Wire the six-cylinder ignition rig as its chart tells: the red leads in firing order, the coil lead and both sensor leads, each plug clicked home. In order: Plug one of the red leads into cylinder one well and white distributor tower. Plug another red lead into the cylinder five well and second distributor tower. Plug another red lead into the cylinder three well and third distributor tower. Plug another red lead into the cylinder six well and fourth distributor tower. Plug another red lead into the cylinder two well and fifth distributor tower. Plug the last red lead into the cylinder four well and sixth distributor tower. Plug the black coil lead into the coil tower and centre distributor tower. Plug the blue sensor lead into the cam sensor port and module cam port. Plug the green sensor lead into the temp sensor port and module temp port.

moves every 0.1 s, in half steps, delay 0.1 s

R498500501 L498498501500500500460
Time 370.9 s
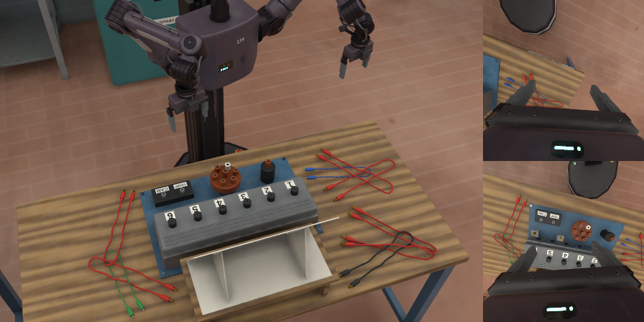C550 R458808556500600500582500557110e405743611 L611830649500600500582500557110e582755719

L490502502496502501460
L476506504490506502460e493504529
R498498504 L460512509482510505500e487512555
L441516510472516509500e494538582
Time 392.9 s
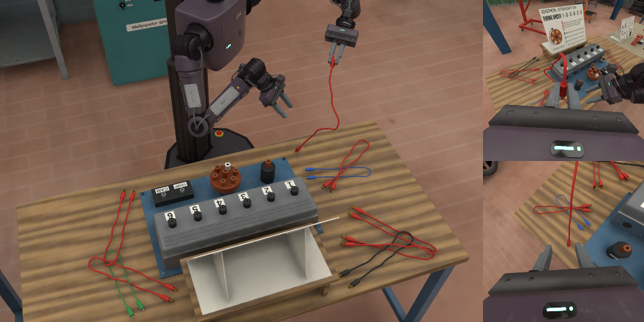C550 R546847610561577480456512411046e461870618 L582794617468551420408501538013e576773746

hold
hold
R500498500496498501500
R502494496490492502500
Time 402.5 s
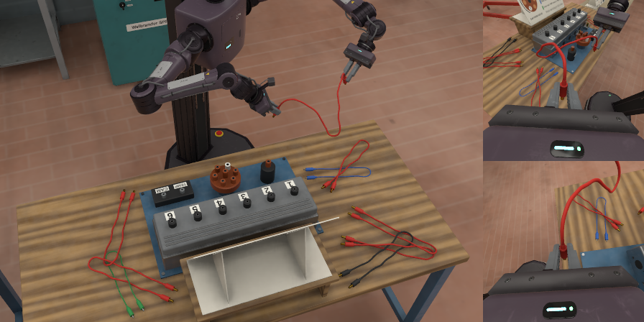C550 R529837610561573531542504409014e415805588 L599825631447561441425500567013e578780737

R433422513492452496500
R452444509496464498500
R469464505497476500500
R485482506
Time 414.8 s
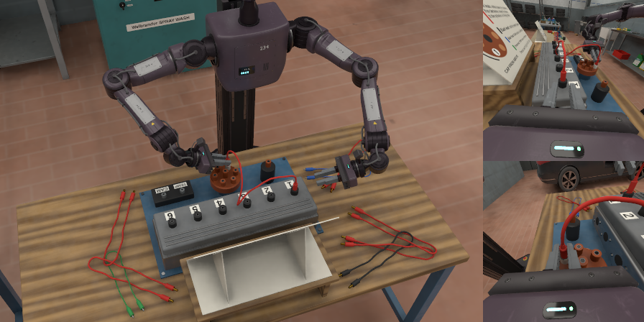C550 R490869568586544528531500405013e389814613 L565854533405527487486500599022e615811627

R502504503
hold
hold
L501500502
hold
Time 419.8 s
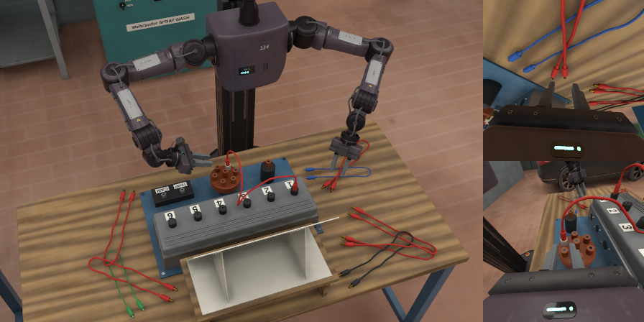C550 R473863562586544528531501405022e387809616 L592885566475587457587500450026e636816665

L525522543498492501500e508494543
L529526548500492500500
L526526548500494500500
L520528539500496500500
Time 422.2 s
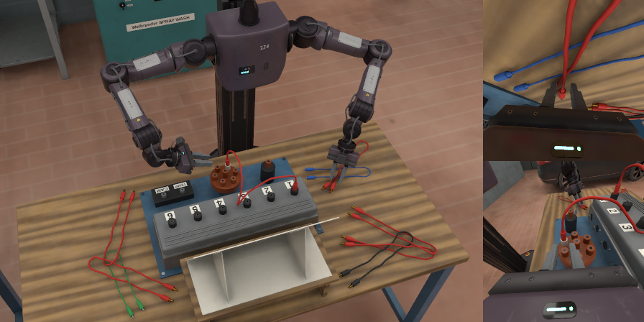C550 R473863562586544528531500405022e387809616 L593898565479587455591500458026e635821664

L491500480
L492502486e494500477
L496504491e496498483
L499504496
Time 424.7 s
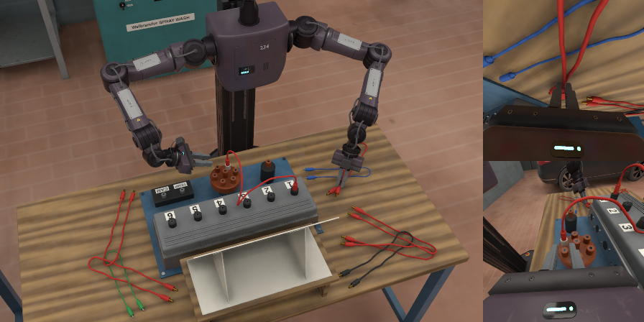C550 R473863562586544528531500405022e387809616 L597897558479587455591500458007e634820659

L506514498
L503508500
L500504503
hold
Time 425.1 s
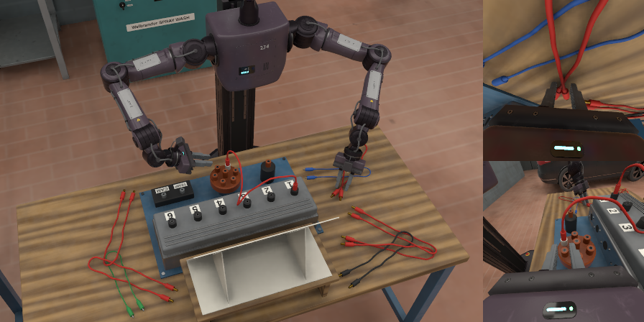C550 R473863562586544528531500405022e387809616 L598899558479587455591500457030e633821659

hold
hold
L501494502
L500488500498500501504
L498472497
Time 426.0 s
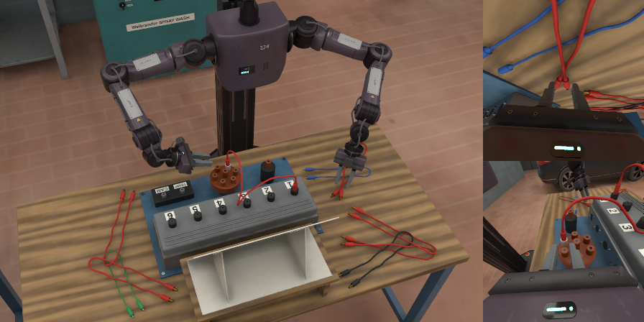C550 R473863562586544528531500405022e387809616 L597887556478586455591500458034e634818658

L498470497
L498484501
hold
hold
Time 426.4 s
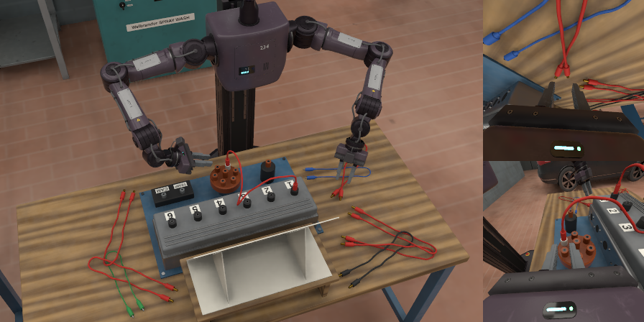C550 R473863562586544528531500405022e387809616 L596883555478587455591500458034e634817657

hold
L504506512500496500483
L506514523500490500500
L511524536500482500500
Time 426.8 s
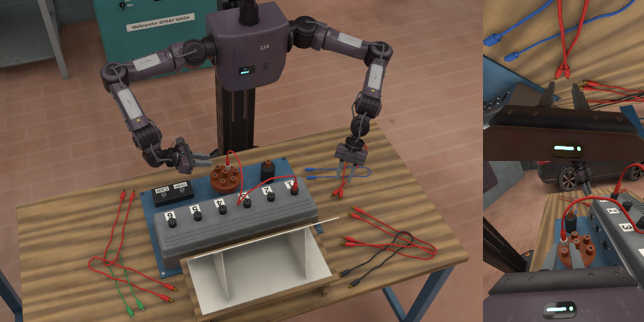C550 R473863562586544528531501405022e387809616 L597885557480587454592500461034e634817660

L514532549500478500500e510500539
L513538550500478500500
L510540542500480500500
R501498502 L507540527500488500500
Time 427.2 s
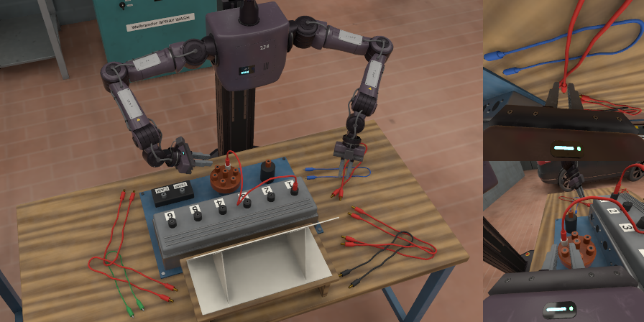C550 R473863563586544528531500405022e387809616 L600894568489587452597500478017e636818668

L505536514
L501524504500498500500
L501512502
L501504502
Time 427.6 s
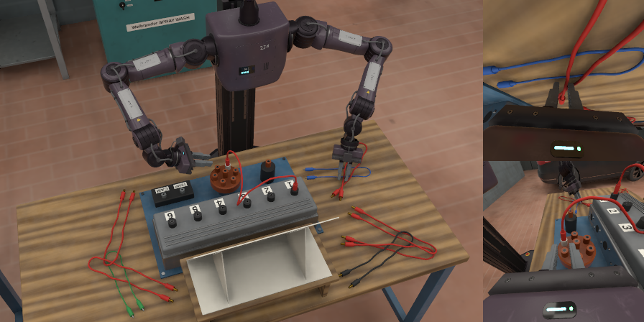C550 R473863562586544528531501405022e387809616 L600899568489587451598500479017e636820669

hold
L500500503500500500483
hold
hold
hold
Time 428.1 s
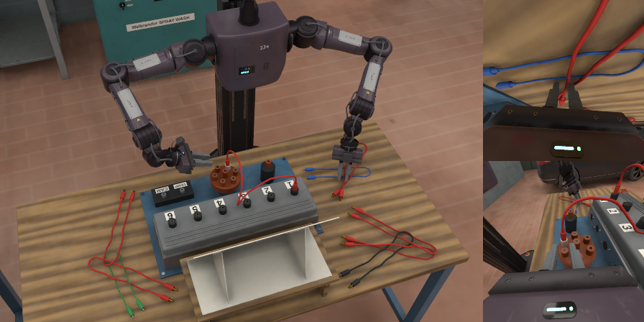C550 R473863562586544528531500405022e387809616 L600899568489587451598500479017e636820669

hold
hold
hold
hold
hold
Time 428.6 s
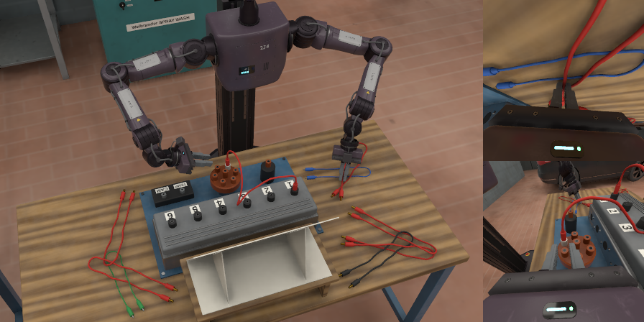C550 R473863562586544528531500405022e387809616 L600899568489587451598500479005e636820669

hold
L500498500
hold
hold
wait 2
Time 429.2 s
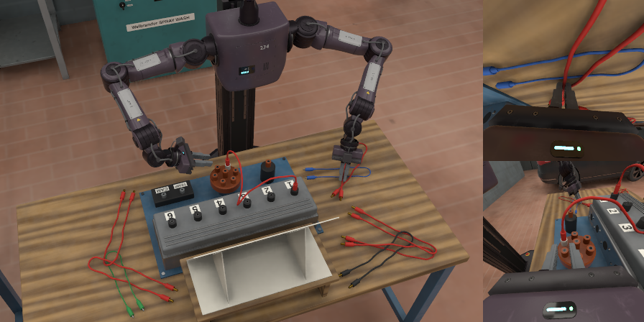C550 R473863562586544528531500405022e387809616 L600899568489587451598500479005e636820669

L500490500496500501500
L500480500488502501500
L497470500481504504500
L494464499477508506500
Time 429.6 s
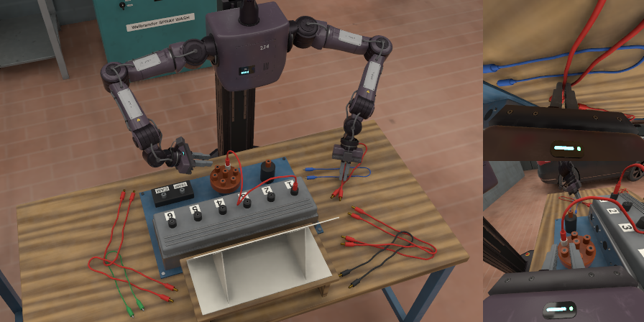C550 R473863562586544528531501405022e387809616 L600895568488582445597500478005e637819673

L492470499482524505500
L487482502491544504500
L482492503495556503500
L481498504498560501500
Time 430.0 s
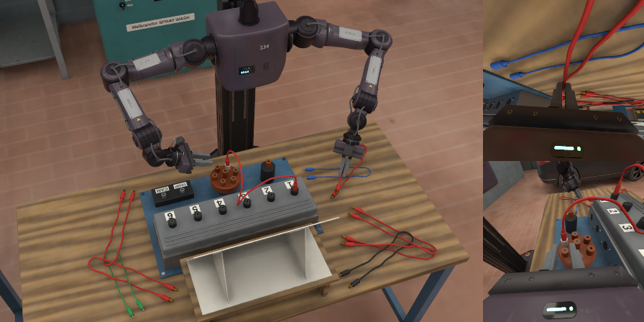C550 R473863562586544528531500405022e387809616 L597891567468577444587500450005e637817677

L485504506503554498500
L487510506508542494500
L493522507512524489500e493500451
L499528506512508486517e493496459
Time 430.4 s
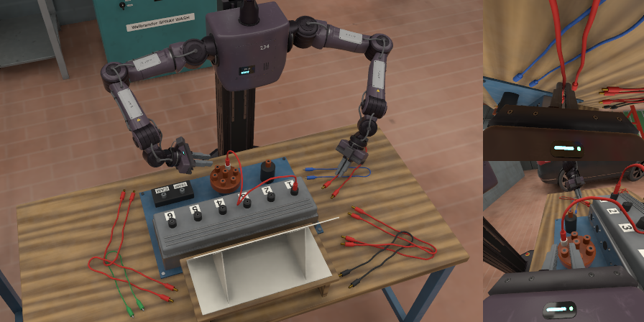C550 R473863562586544528531501405022e387809616 L594894568456581461567500426005e636818668

L502524503510502486500
L503518505509500489500
L502510503
L501504502
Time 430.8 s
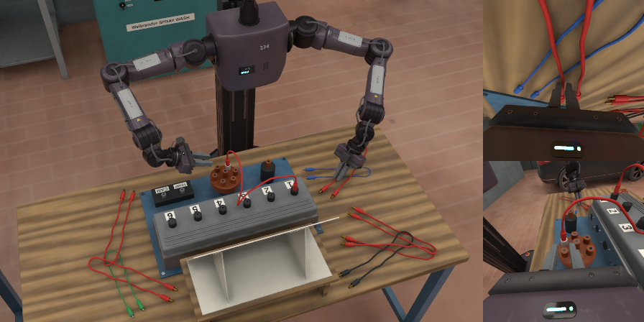C550 R473863562586544528531500405022e387809616 L595898569462586467566500425022e635818663

hold
hold
L501496502
L500490503502500499504
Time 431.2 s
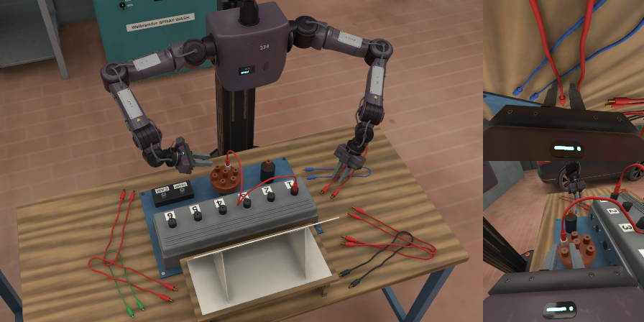C550 R473863562586544528531500405022e387809616 L595898569462586467566500425022e635818663

L498476501
L495462496500500500512
L485456489
L472458478
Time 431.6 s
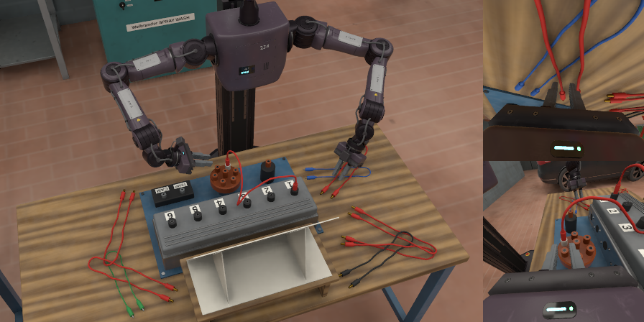C550 R473863562586544528531500405022e387809616 L593891567463587467566500425034e635816662

L461464469
L458470464
L465476471
L477484482
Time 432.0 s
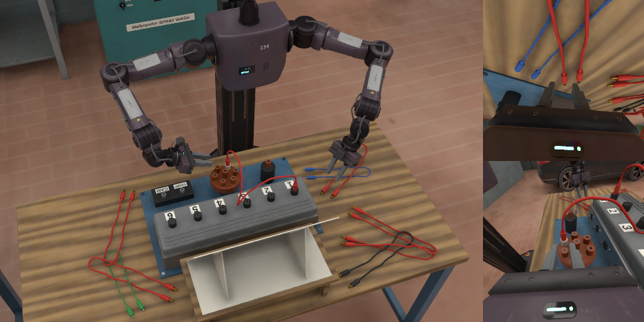C550 R473863562586544528531501405022e387809616 L586885561463587467566500425034e633815654

L490492492
hold
hold
hold
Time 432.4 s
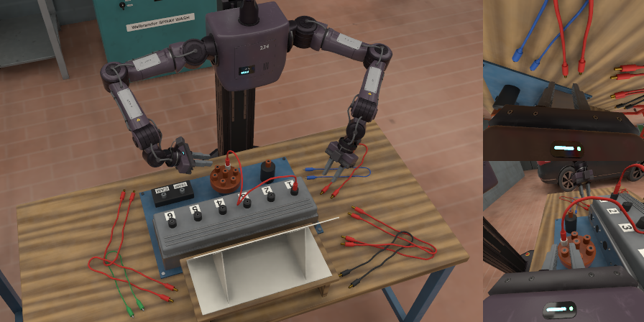C550 R473863562586544528531500405022e387809616 L583884559463587467566500425034e632815652

hold
L500508503498496501496
L498520501497492502500
L498532501497488502500
L499542498497486502500
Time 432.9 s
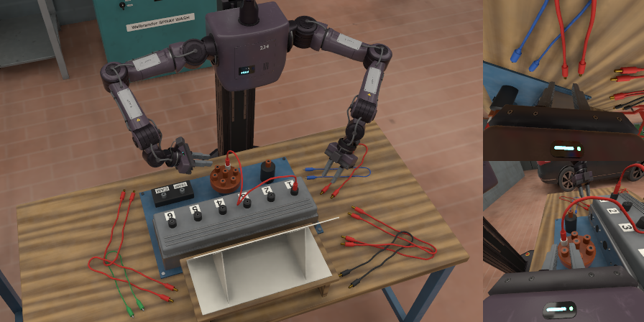C550 R473863562586544528531500405022e387809616 L583888558464586464570500429034e632817654

L498544497497488502500
L498540497497492502500
L497532500
L498524501e496504491
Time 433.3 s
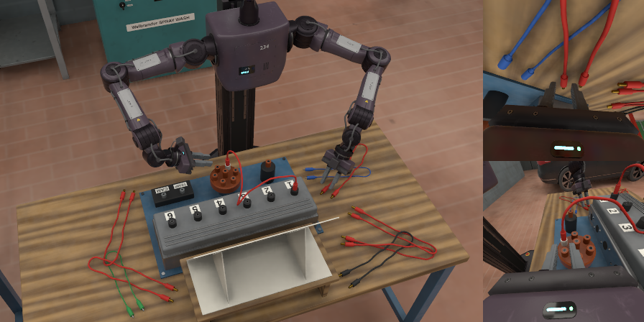C550 R473863562586544528531501405022e387809616 L583896557465585460575500433030e632822654

L498514501
L500506500
L501502502500498500500
hold
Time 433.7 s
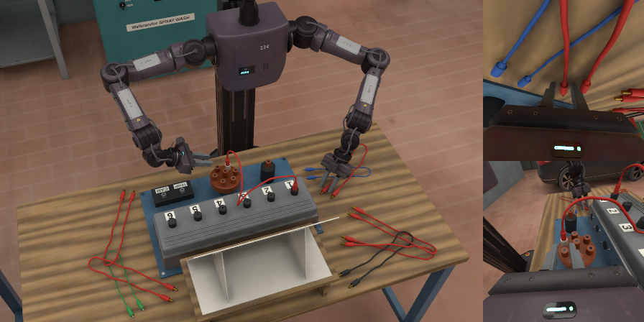C550 R473863562586544528531500405022e387809616 L582899557465585460575500434030e631822653

hold
L501498502500500500470
hold
hold
hold
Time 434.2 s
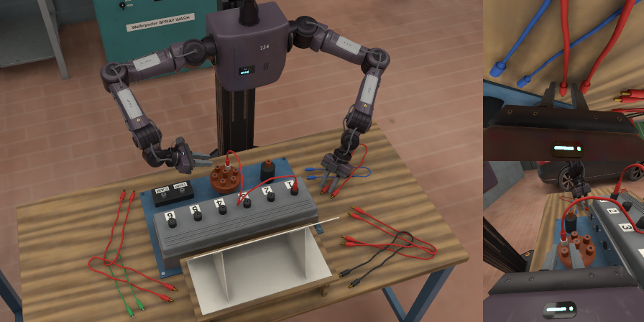C550 R473863562586544528531500405022e387809616 L582899557465585460575500434016e631822653

hold
hold
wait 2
R505486507500500500523 L500490503
R512470511501498502500 L500478503
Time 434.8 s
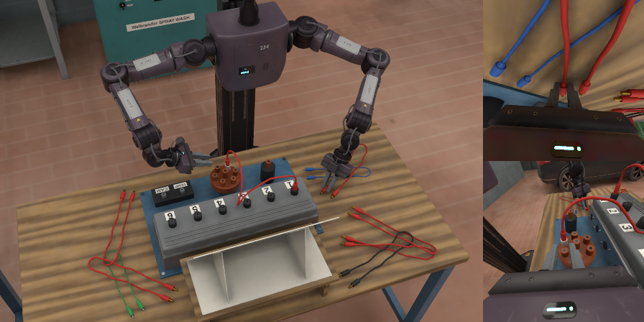C550 R473862562586544528531501405022e387809616 L582899557465585460575500434014e631821653

R521446517505496504500 L503460500497504500500
R531424520509496506500 L503444498495508496500
R539406524510496508500 L508428490491516491500
R544396528511496509500 L511416480485526486500
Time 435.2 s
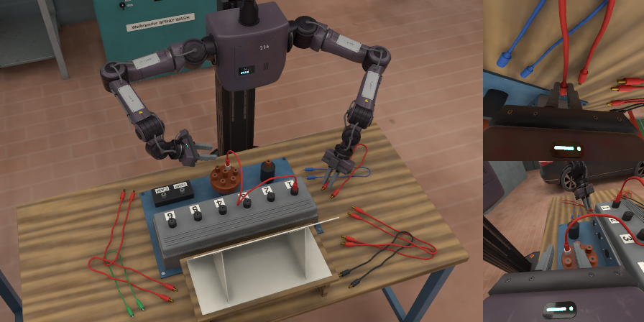C550 R478849565583545532533506406045e388808615 L583889556465584459572496431014e632817654

R545392530510496510500 L514408471478536479500
R548394530511496512500e528508449 L516406464474544474500
R553396534510496515500e535496439 L518406463472550471500e491454477
R556398534510498518500e540474438 L520404462471552469500e491450477
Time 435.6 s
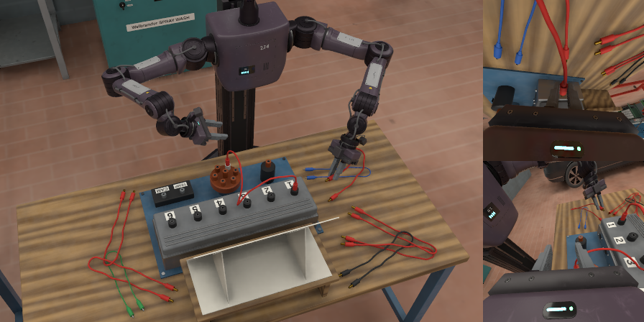C550 R488826571578550538534517408045e393809606 L586869549467583455546473416014e632809651

R558402538508500521500e546456436 L521402463470552467500
R559404539506502523500e552440442 L519400467470550467500
R561410542506504525500e557424448 L518398470472548466500
R567416546502506528500e565402460 L519398472470550465500
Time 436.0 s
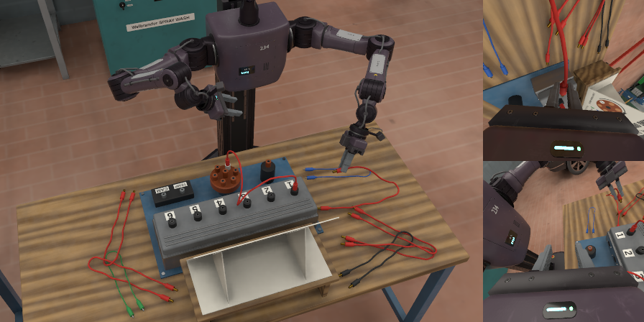C550 R501805579569560541530528409045e403796593 L590848541468580450502447415014e630798648

R573424549499510533500e569388473 L519398472470550465500
R577438551495514535500e578380489 L520398476472548463500
R583458552492520537500e584380505 L519398485471548462500
R586482550489526537500e587388517 L515402497471548462500
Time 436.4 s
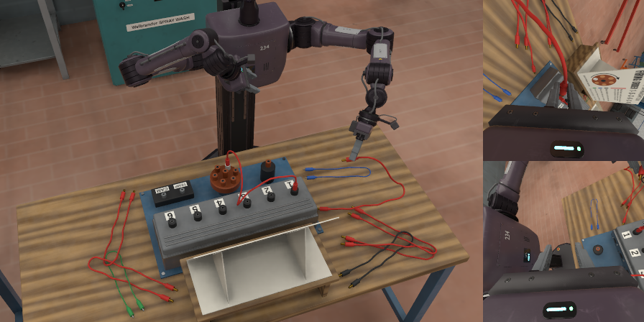C550 R520789590552579533510532406045e420770591 L595823534470577443451437440014e627787646

R587512544486530532500e582408523 L511410519471546462500
R586540535482534527500e578430524 L508420539472546461500
R578566521481536518500e572460508 L504430558472544461500
R570584510481536508500e565488489 L499436569475542464500
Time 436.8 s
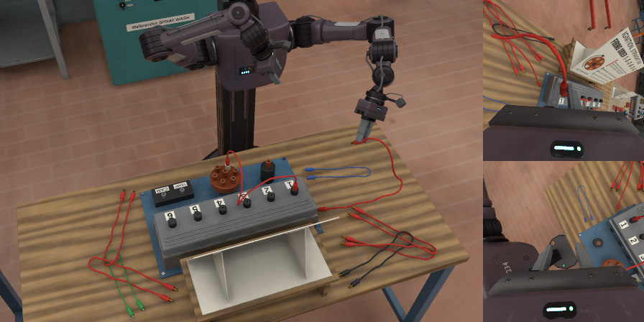C550 R537795597539591513483521404045e438753596 L597806540471573438421445472014e629780654

R561598496480534499500e556508475 L498444570479538466500
R551604486480532492500e548518471 L497452566480534468500
R544606479481528487500e543526470 L495456559481532469500
R539608472481526484500e543530467 L496458557483528473500
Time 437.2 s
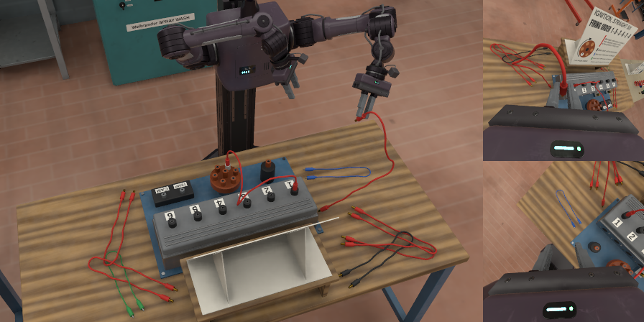C550 R552820595540591487457506410045e450756591 L598794556472569434405469507014e632780667

R533608467482522481500e543536467 L498462553486524476500
R529608465481520479500e543540467 L497466548485524479500
R524608461481518479500e545548466 L498470546488522479500
R520606459482516478500e545554466 L498472543488520479500
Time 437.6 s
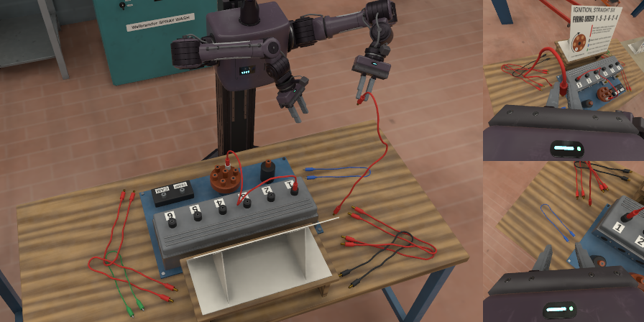C550 R559844586548581467443501418045e460763584 L598786567471567431405487527014e633781675

R514594461483514480500e540554470 L497490534489516484500
R510580466486512483500e536552475 L495510528491512487500
R507558475491508487500e523542481 L497526519494508492500
R502536486494504492500 L498536511498504497500
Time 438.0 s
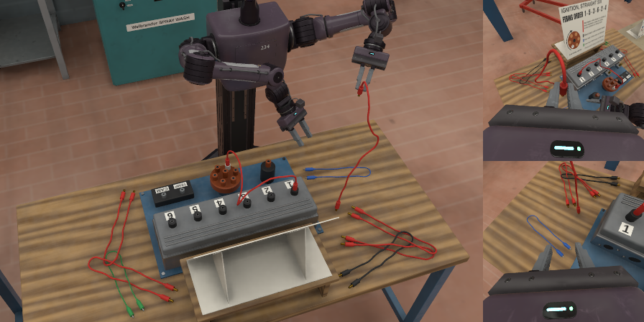C550 R562862579554571455436500423045e468773580 L598788573472565429407499537014e635784681

R498516494497502495500 L496534505499502498500
R497504500 L495526503
L497512502
hold
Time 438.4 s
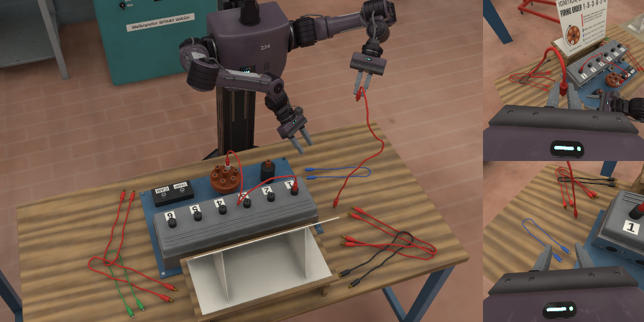C550 R562864578555570454435500424045e469775579 L598794574471565429407500538014e636788683

hold
L496498501
hold
R496500501
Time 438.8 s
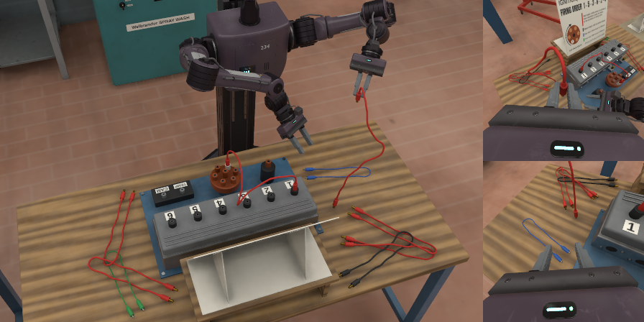C550 R562864578555570454435500424045e468775579 L598794573471565429407500538014e636788683

L497498502
hold
hold
hold
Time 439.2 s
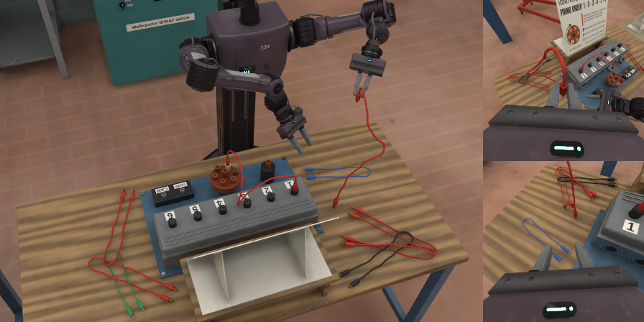C550 R562864578555570454435500424045e468775579 L598794573471565429407500538014e636788683

hold
R498510501498500497500
R503524500493500493500
R513532491485500486500
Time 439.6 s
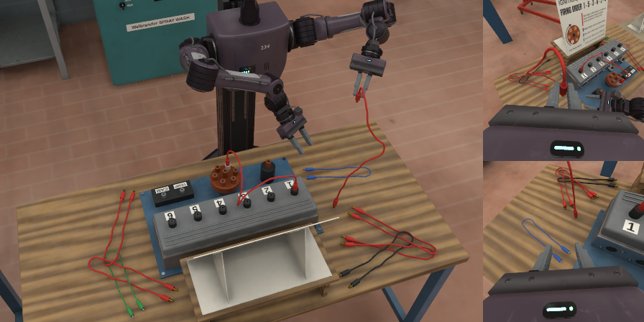C550 R563867578556567452435500424045e470777578 L598794574471565429407500538014e636788683

R527532476477504482500
R544522455470512477500
R556512434466520475500
R560510422472524485500
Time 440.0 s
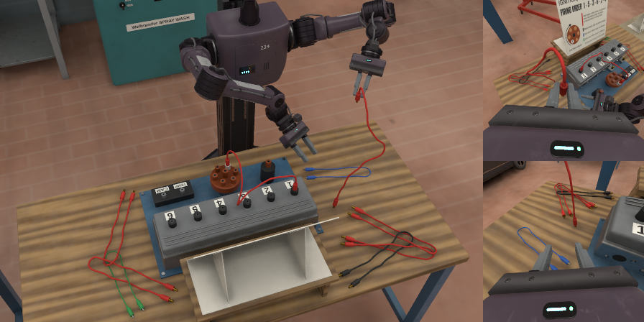C550 R572872567560546435429495430045e481787578 L598794573471565429407500538014e636788683

R555516418483528500500
R542528427495526511500
R524538444507522517500
R510536466513514518500
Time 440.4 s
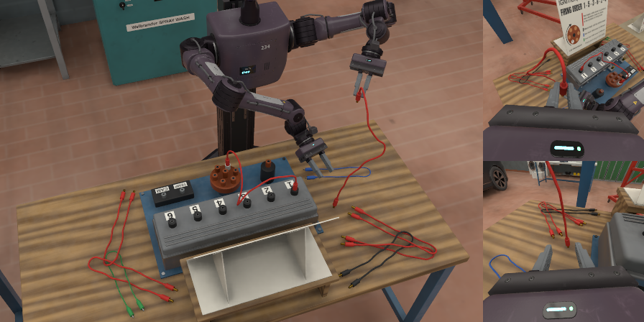C550 R582879551544545423418487445045e492801580 L598794573471565430407500538014e636788683

R501528484515508514500
R498514494
hold
R497498502
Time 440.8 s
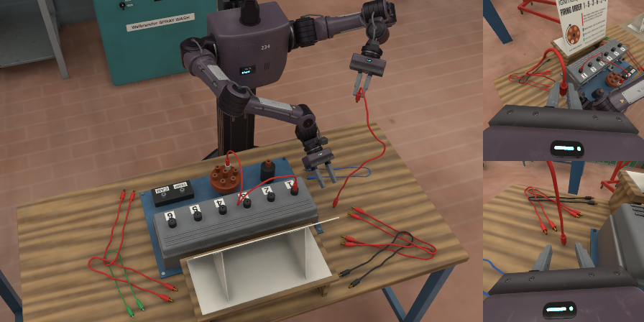C550 R583883549539553424417485447045e493804581 L598794573471565429407500538014e636788683

hold
hold
hold
R503502493
R507508485501500502500
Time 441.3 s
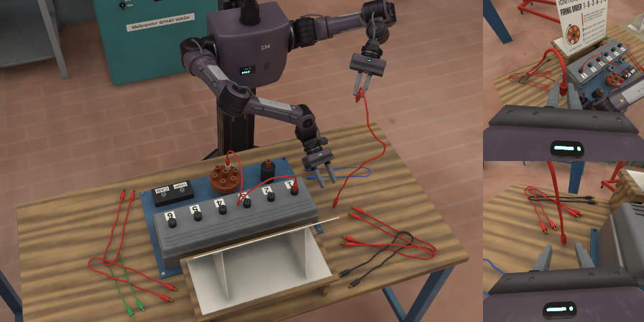C550 R584884548538553424417485447045e494804581 L598794574471565429407500538014e636788683

R512516475
R516522467501498502500
R515522465e507524503
R511520470e505526504
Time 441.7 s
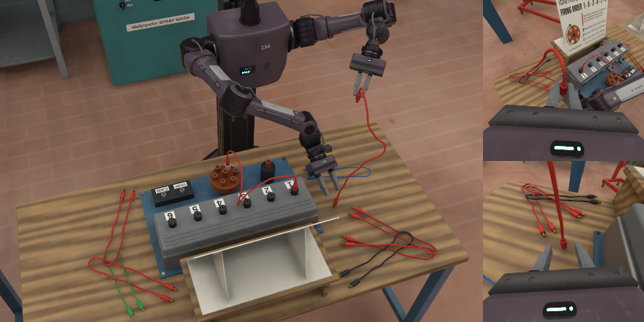C550 R587888542538554425417484446045e496807582 L598794573471565429407500538014e636788683

R510516476e502530503
R509514481e502528503
R504510485e502520503
R503506490e505512504
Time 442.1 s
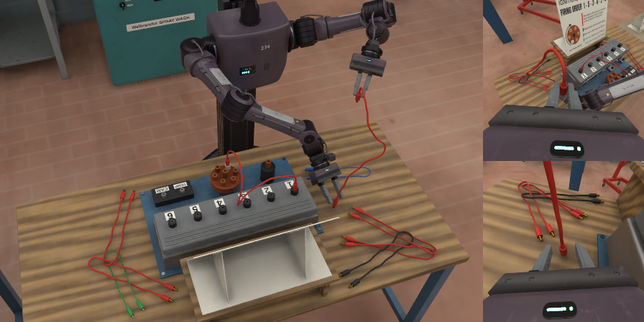C550 R589892536538554425417484446045e496812583 L598794573471565429407500538014e636788683

hold
hold
R498496501500500500460
R498498501500500500460
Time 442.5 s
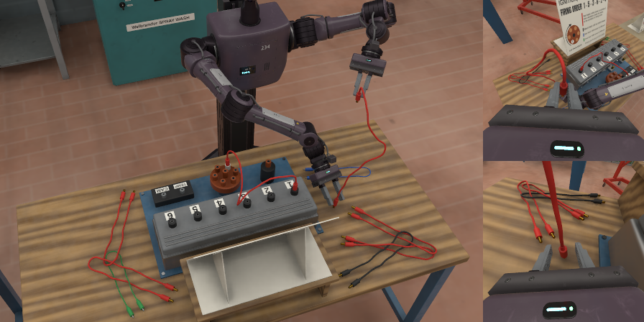C550 R590892536538554425417484446045e496813583 L598794573471565429407500538014e636788683

R498498501500500500460
hold
R497498502500500500466
hold
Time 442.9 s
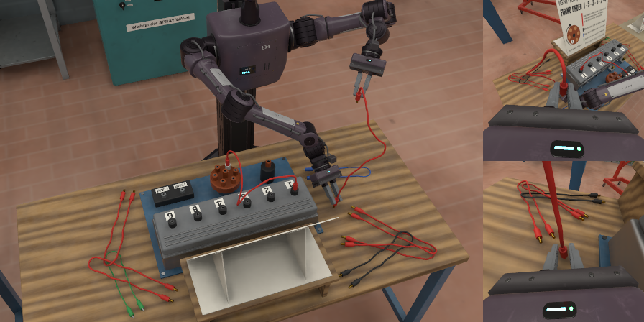C550 R590892536538554425417484446014e496813583 L598794573471565429407500538014e636788683

hold
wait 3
R497488502
R496476501
R494458499
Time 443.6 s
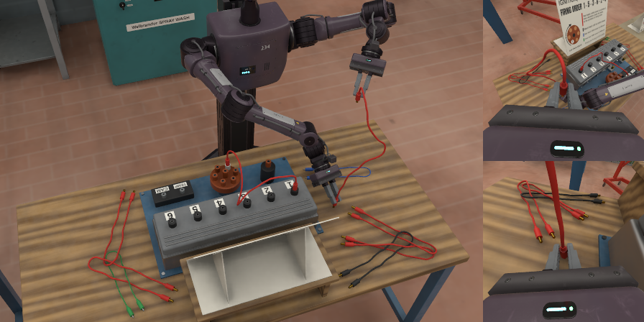C550 R590891536538554425417484446014e496812582 L598794573471565429407500538014e636788683

R490440500501500502500
R481420497503498505500
R469406495506498508500
R454398490508498511500
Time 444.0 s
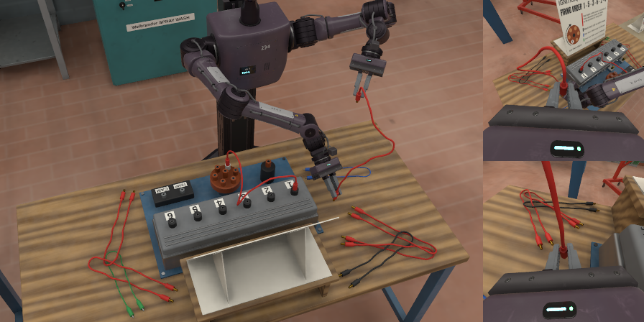C550 R587876535538556427418483445014e489802579 L598794573471565429407500538014e636788683

R442394487509498513500
R435392484511498516500
R431394485514498517500
R426398486517496517500
